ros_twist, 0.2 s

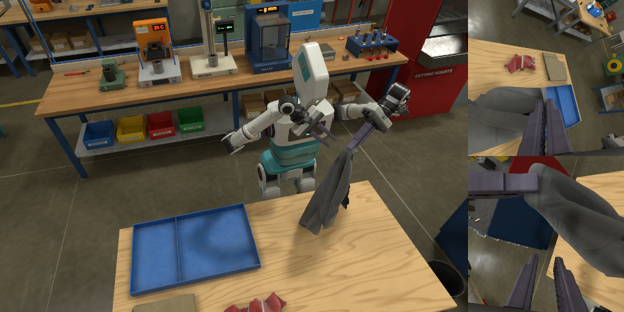R 409 -47 573, 28 69 -67, 12 -72 -69, 25. L 513 -23 621, 27 -74 -61, -12 -66 74, 4. Base. Camera 1170 -635 1386, -69 16 -70, 27 96 -4

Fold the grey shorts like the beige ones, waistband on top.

right_twist: {linear: {x: 0.000, y: 0.000, z: 0.000}, angular: {x: 0.00, y: 0.00, z: 0.00}}
right_gripper: {position: 0.025}
left_twist: {linear: {x: 0.000, y: 0.000, z: 0.000}, angular: {x: 0.00, y: 0.00, z: 0.00}}
left_gripper: {position: 0.003}
cmd_vel: {linear: {x: 0.000, y: 0.000}, angular: {z: 0.00}}
